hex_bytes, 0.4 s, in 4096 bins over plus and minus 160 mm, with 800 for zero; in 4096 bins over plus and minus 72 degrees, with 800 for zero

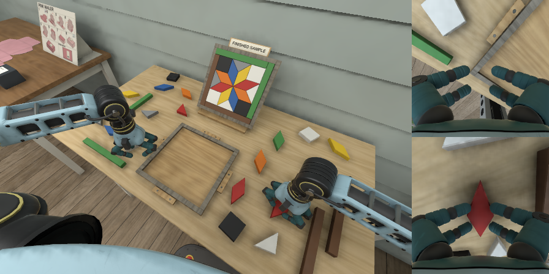R 237 565 156, 0 100 0, 62 0 -78, 26, tips 19 -21 109, 19 21 109, -19 22 109, -19 -22 109. L -226 493 315, 0 100 0, 99 0 11, 30, tips 19 23 109, 19 -23 109, -19 -23 109, -19 23 109. Base. Head 17 52. Camera 570, 0 79 61, 100 0 0

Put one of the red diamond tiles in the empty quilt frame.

8057FE7F680980880ED9C8008197F08007DD7F08007DE7EC8008247EB800800800800800800BB1800800800800800800800800800800800800800800800800800
